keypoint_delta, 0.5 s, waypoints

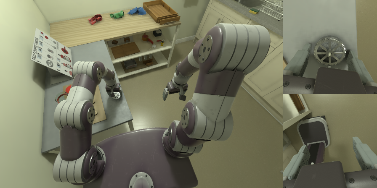R 187 590 349, 0 100 0, 98 0 22, 94. L -201 768 470, 0 100 -1, 100 0 -2, 80. Base. Camera 795, 0 85 53, 100 0 0

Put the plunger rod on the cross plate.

R500500500500500500500500500 L480470480499499518501499483 B500500500
